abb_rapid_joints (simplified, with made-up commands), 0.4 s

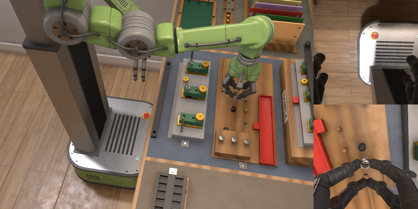R joints -10 -12 68 42 139 120 -21, 509 -118 888, 1 1 -100, -99 17 -1, 10, tips 18 -13 146, 18 12 146, -18 7 146, -18 -4 146. L joints -21 -31 -10 94 164 61 -85, 127 179 602, 0 0 -100, 0 -100 0, 126, tips 18 74 147, 18 -74 147, -18 -74 147, -18 74 147. Torso joints 777. Base. Camera 357 -750 1692, -10 55 -83, 99 17 -1
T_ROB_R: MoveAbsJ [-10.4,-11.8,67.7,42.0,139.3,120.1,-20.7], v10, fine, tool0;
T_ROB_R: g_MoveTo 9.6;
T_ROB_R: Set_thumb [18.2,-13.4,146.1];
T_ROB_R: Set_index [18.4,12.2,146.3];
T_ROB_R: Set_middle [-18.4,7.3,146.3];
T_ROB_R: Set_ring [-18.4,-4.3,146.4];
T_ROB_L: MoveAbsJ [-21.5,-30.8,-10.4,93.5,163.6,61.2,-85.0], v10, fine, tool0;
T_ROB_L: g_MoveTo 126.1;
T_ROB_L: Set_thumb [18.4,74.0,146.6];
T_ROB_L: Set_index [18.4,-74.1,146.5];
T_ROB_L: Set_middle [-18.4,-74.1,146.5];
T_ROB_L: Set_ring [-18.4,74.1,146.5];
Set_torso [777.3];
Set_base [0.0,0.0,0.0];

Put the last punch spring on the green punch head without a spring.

T_ROB_R: MoveAbsJ [-4.7,-37.2,82.8,56.2,135.1,127.0,-30.6], v300, fine, tool0;
T_ROB_R: g_MoveTo 0.0;
T_ROB_R: Set_thumb [18.2,-7.1,143.7];
T_ROB_R: Set_index [18.4,2.8,142.6];
T_ROB_R: Set_middle [-18.4,-2.2,142.2];
T_ROB_R: Set_ring [-18.4,6.0,141.5];
T_ROB_L: MoveAbsJ [-21.5,-30.9,-10.4,93.6,163.5,61.3,-85.0], v10, fine, tool0;
